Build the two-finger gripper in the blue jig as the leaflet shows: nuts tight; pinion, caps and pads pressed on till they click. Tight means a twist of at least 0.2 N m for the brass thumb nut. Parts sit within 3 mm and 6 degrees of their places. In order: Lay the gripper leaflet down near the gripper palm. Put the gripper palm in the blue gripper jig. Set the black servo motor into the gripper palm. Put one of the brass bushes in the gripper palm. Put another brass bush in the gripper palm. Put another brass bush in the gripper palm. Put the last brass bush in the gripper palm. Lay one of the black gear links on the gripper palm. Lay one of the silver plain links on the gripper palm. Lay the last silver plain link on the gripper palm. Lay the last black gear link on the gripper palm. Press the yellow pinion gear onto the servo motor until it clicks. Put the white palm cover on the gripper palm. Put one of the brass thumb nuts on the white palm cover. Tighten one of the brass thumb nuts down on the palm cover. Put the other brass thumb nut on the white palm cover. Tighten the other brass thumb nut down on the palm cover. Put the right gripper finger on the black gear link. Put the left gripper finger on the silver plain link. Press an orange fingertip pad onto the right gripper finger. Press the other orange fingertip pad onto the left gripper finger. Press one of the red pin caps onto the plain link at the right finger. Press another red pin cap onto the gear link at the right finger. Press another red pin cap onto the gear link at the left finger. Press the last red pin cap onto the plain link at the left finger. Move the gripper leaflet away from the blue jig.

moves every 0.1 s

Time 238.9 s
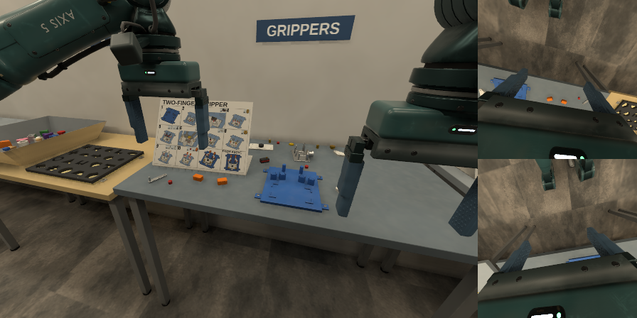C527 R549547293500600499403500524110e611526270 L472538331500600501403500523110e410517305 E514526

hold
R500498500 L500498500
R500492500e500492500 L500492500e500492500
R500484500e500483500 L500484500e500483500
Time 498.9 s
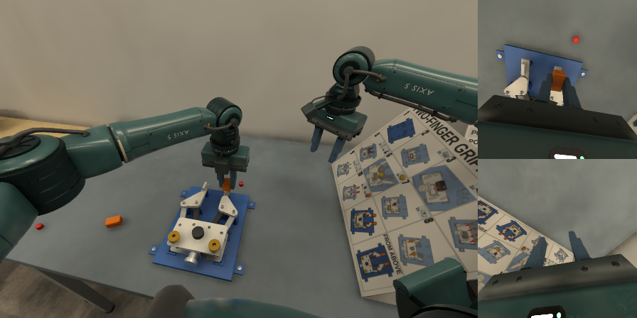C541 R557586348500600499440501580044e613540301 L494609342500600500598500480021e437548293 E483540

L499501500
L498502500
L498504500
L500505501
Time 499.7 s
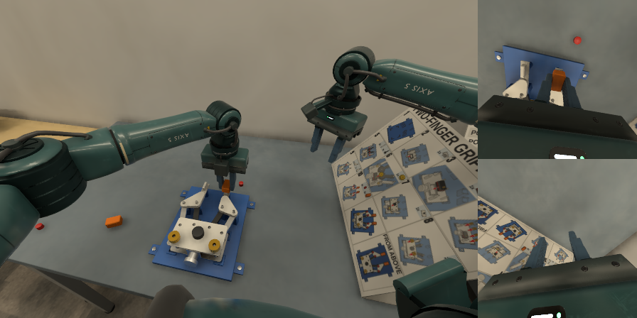C541 R557586348500600499440501580044e613540301 L493611342500600500598500480021e437549293 E483540

L499502499
hold
L500502499
L501502499
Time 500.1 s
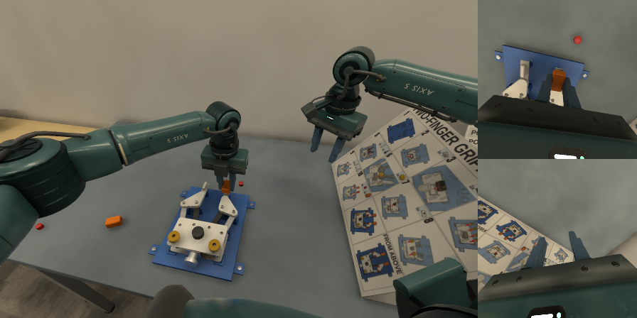C541 R557586348500600499440501580044e613540301 L493611342500600500598500480021e436549293 E483540

L501502500
L501501501
L500502501
L500504500
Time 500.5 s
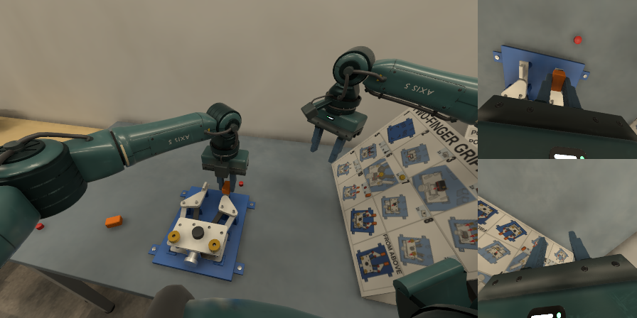C541 R557586348500600499440501580044e613540301 L493612342500600500598500480021e437550293 E483540

L500505500
L500504500
L500503500
L500503500
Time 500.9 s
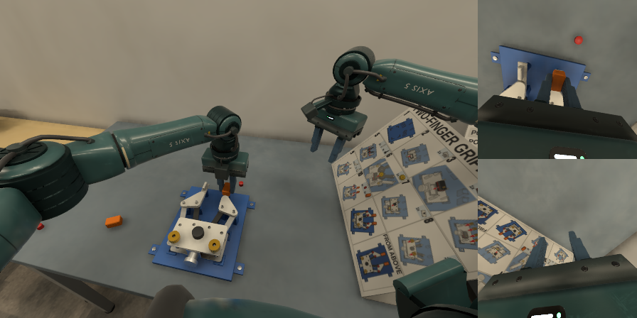C541 R557586348500600499440501580044e613540301 L494614342500600500598500480021e437551293 E483540

L500504500
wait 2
L499502501
L499500501500500500514
R500500501 L499500501500500500505
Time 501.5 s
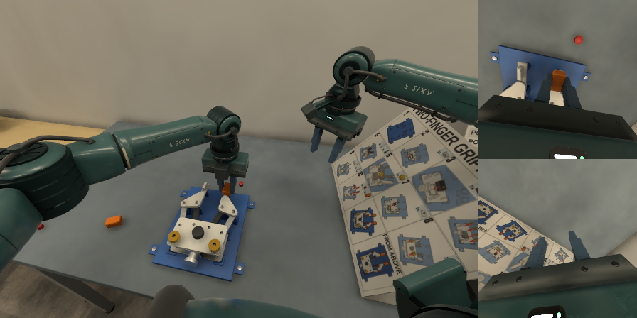C541 R557586348500600499440501580044e613540301 L493614342500600500598500480026e437551293 E483540

L500498500
L500490500
L498481499500501500510
L488475497500505500500
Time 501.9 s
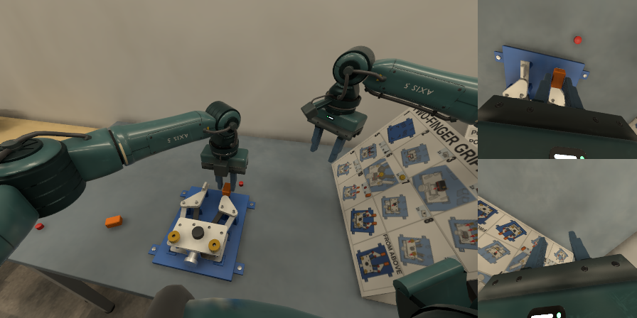C541 R557586348500600499440501580044e613540301 L493610342500600500598500479030e436549293 E483540

L474474494500510500500
L460481491500515500500
L449492488500520500500
L444498486500522500500
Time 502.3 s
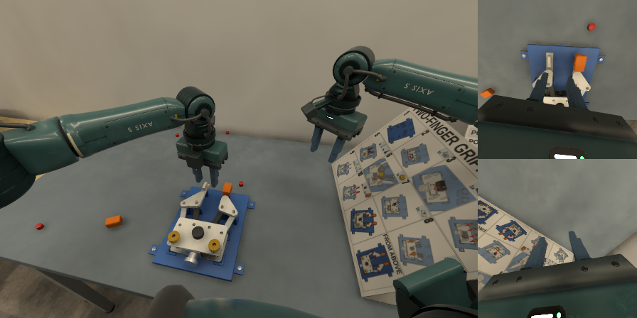C541 R557586348500600499440501580044e613540301 L477602338500600501591500459036e420545289 E483540

L443500486499522500500
L444500486499522500500
L445501487499522500500
L444500487500522500500
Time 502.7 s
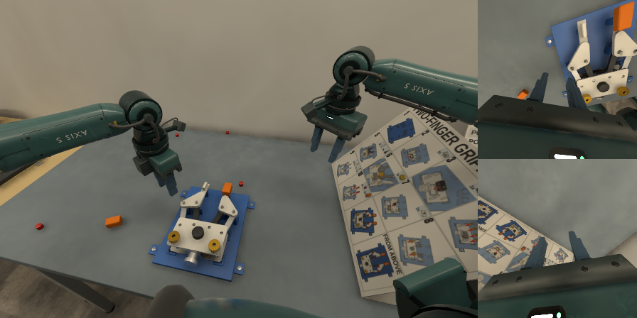C541 R557586348500600499440501580044e613540301 L453602332500600500573500432036e400545279 E483540

L445500487500522500500
L445500487500522500500
L445502486499522501500
L450509487499520501500
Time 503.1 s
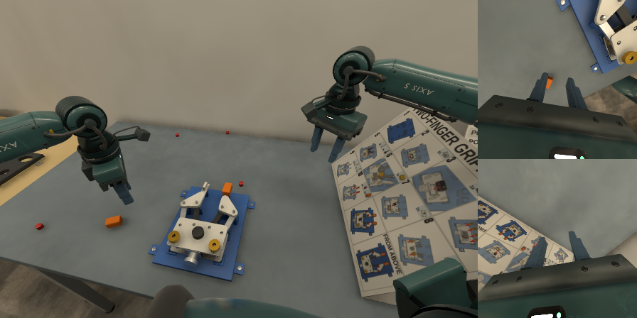C541 R557586348500600499440501580044e613540301 L430602327500600501547500412036e386545265 E483540

L456518490500517500500
L472530494500511500500
L488537497500505500500e497510495
L497533499e500510499
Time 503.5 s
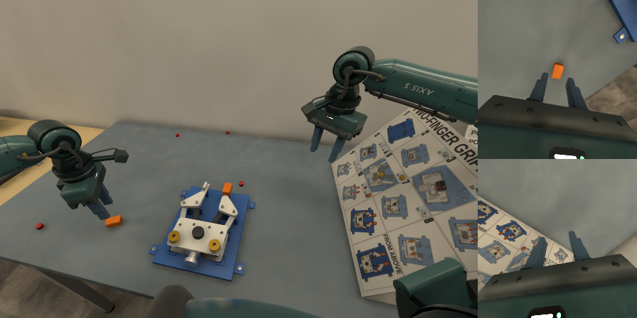C541 R557586348500600499440501580044e613540301 L417614323500600500531500405036e381549258 E483540

L499523500
L501512500
hold
hold
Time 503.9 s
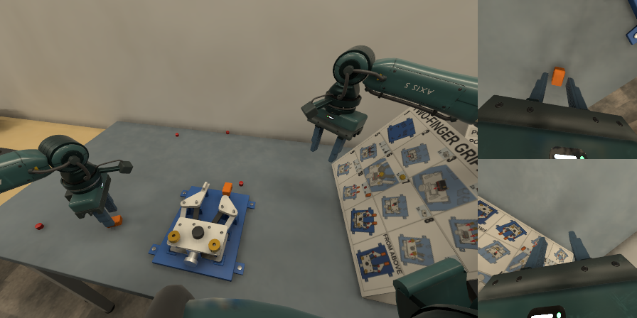C541 R557586348500600499440501580044e613540301 L417620323500600500531500405036e381552258 E483540

hold
L499505499500500501500
L499510498
L500512498
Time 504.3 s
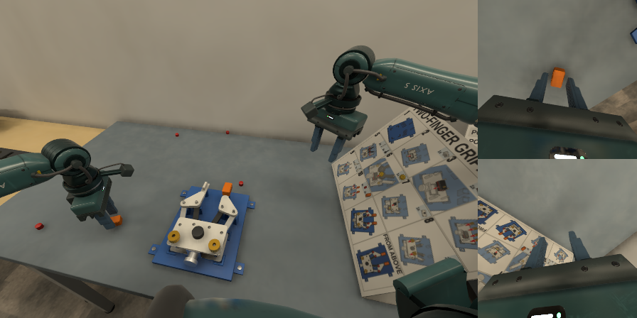C541 R557586348500600499440501580044e613540301 L416622323499600500531500405036e381552258 E483540

L500511500
L500508500
L500503500500500500474
hold
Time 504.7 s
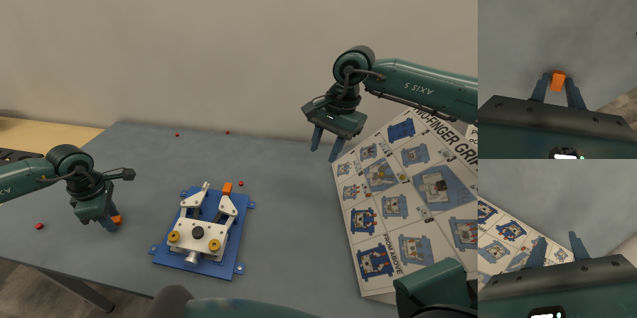C541 R557586348500600499440501580044e613540301 L417625323499600500531500405029e381554259 E483540

L500500500
hold
hold
hold
L500499500
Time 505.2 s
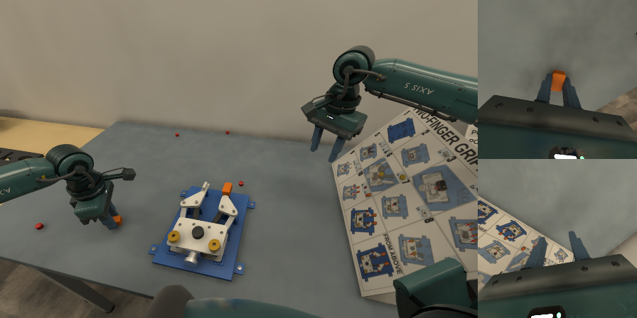C541 R557586348500600499440501580044e613540301 L417625323499600500531500405021e381554259 E483540

L500491500
L500480500
L500465500
L502455501500499500500
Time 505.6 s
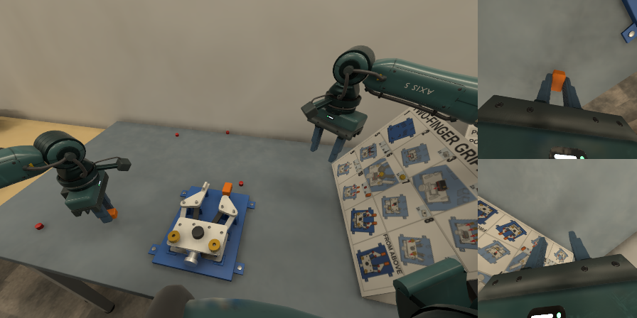C541 R557586348500600499440501580044e613540301 L417614323499600501531501405021e380551258 E483540

L509455504500495500500
L519465507499490500500
L534479512499483500500
L546490517500477500500
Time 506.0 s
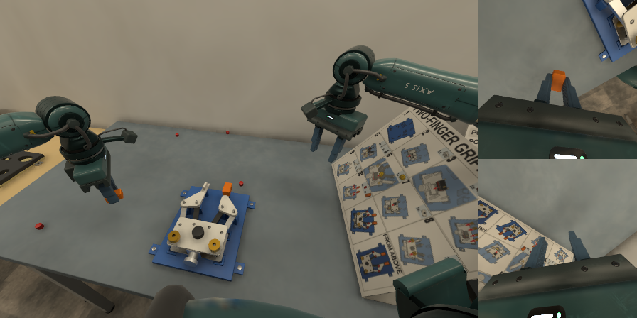C541 R557586348500600499440501580044e613540301 L427601327499600500549500413021e384545263 E483540

L552497519500475500500e531496535
L554499520500474500500e535496534
L554500520500473500500
L553500520501473500500
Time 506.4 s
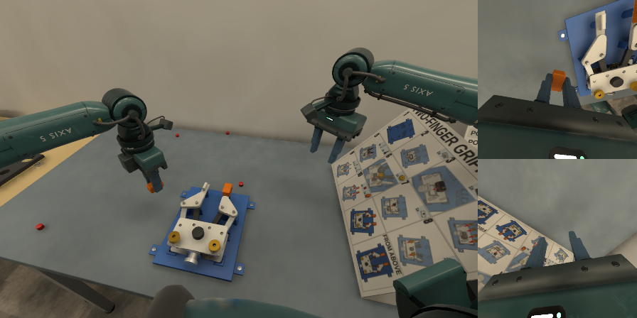C541 R557587348500600499440501580044e613540301 L450601336500600499579500438021e399544278 E483540

L553499520501474500500
L552501519501474500500
L549508518501476500500
L542515515501479500500
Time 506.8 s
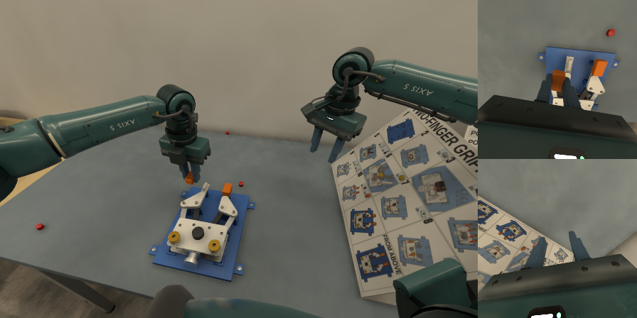C541 R557586348500600499440501580044e613540301 L472603344500600500596500471021e418545289 E483540

L527518510500486500500
L511517505500494500500
L502511501
hold
